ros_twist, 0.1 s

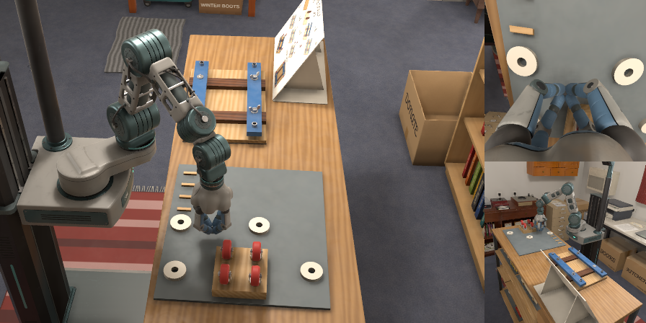R 429 -142 57, 0 0 -100, 77 -63 0, 7, tips 0 -13 157, 14 0 157, 0 13 157, -14 0 157. Base. Camera 514 -1280 1308, -1 75 -67, 100 3 2

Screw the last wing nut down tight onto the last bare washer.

twist: {linear: {x: 0.019, y: 0.241, z: 0.123}, angular: {x: 0.00, y: -0.01, z: 0.92}}
gripper: {position: 0.000}
thumb: {thumb_x: 0.000, thumb_y: 0.000, thumb_z: 0.000}
index: {index_x: 0.000, index_y: 0.000, index_z: 0.000}
middle: {middle_x: 0.000, middle_y: 0.000, middle_z: 0.000}
ring: {ring_x: 0.000, ring_y: 0.000, ring_z: 0.000}
cmd_vel: {linear: {x: 0.000, y: 0.000}, angular: {z: 0.00}}
